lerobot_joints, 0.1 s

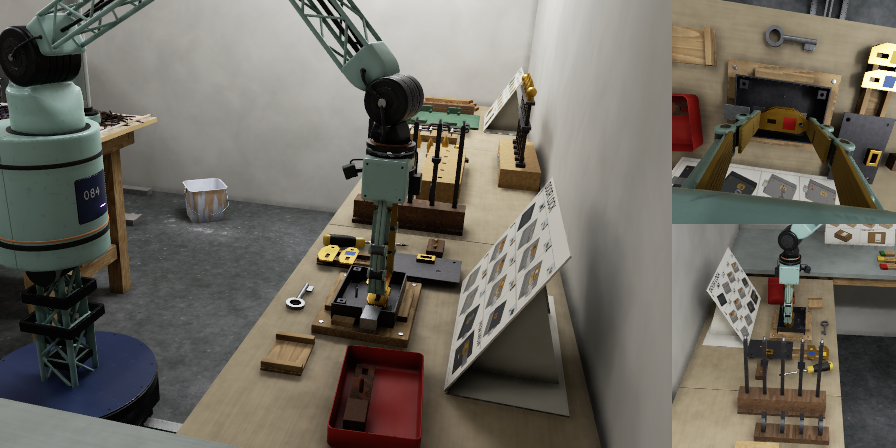R joints 15 58 77 0 45 -15, 935 -243 843, 0 0 -100, 0 100 0, 90. Torso joints 150. Base. Camera 1087 -1349 1362, -20 91 -35, 97 23 4
{"j1.pos": 15.0, "j2.pos": 58.0, "j3.pos": 77.4, "j4.pos": 0.0, "j5.pos": 44.6, "j6.pos": -15.0, "grip.pos": 51, "t1.pos": 150.0, "forward.pos": 0.0, "left.pos": 0.0, "turn_left.pos": 0.0}

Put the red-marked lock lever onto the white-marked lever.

{"j1.pos": 15.0, "j2.pos": 58.1, "j3.pos": 77.6, "j4.pos": 0.0, "j5.pos": 44.3, "j6.pos": -15.0, "grip.pos": 45, "t1.pos": 150.0, "forward.pos": -0.1, "left.pos": 0.1, "turn_left.pos": 0.0}
